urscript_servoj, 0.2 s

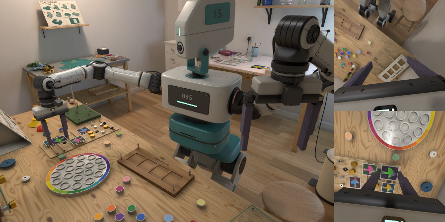R joints 117 60 -114 74 -78 93 -70, 504 -459 74, 0 0 -100, 99 -14 1, 63. L joints 159 54 -129 83 -56 115 -121, 383 394 298, 0 -1 -100, -59 81 -1, 128. Torso joints 197. Base. Camera 907 479 617, -71 -55 -43, -60 80 -3
servoj([2.0443, 1.0477, -1.9931, 1.3001, -1.3528, 1.6235, -1.2168]) # right
rq_move(130) # right
servoj([2.7798, 0.9441, -2.2586, 1.4432, -0.9777, 2.0110, -2.1138]) # left
rq_move(0) # left
set_torso([0.197])
set_base([0.000, 0.000, 0.0000])

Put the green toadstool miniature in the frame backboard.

servoj([2.0920, 1.0472, -1.9759, 1.4458, -1.3225, 1.6589, -1.0828]) # right
rq_move(149) # right
set_base([0.000, 0.000, 0.0001])
